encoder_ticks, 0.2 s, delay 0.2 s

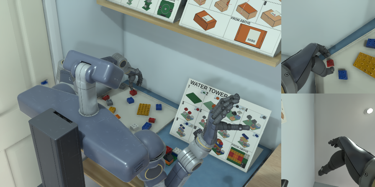R joints 23 20 24 144 33 -13 -50, 294 -414 530, 53 -74 42, -13 41 90, 96, tips 15 -12 123, 21 106 124, 4 106 125, -13 107 122, -28 104 102. L joints 44 90 -102 52 91 -44 11, 687 366 84, -1 0 -100, -100 -2 1, 41, tips 15 -19 124, 23 -75 126, 7 -75 126, -10 -40 66, -21 -39 60. Torso joints 544. Base. Camera -584 -744 1229, 62 53 -58, 65 -76 1
2307,2273,2321,3683,2422,1899,1482,96,15,-12,123,21,106,124,4,106,125,-13,107,122,-28,104,102,2551,3069,885,2634,3081,1545,2176,41,15,-19,124,23,-75,126,7,-75,126,-10,-40,66,-21,-39,60,544,0,0,2048

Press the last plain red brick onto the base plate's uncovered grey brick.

2307,2273,2322,3684,2423,1899,1483,96,15,-12,123,21,106,124,4,106,125,-13,107,122,-28,104,102,2502,2984,1003,2422,3200,1509,1780,41,15,-18,124,23,-75,126,7,-75,125,-10,-40,66,-21,-39,59,544,0,0,2048
